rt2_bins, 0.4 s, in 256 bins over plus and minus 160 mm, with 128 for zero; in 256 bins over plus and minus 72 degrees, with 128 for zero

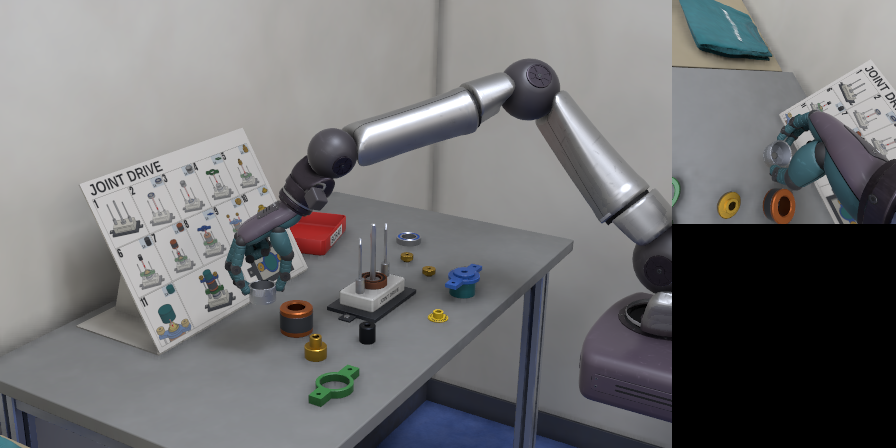R 601 343 125, -1 0 -100, 82 57 -1, 37, tips 15 20 124, 24 72 125, 6 72 126, -10 43 56, -22 42 51. Base. Camera -253 1469 749, 50 -79 -35, -84 -54 0

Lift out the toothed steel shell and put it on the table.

0 130 142 81 128 128 128 195 128 128 128 128 128 128 128 128 128 128 128 128 128 128 128 128 128 128
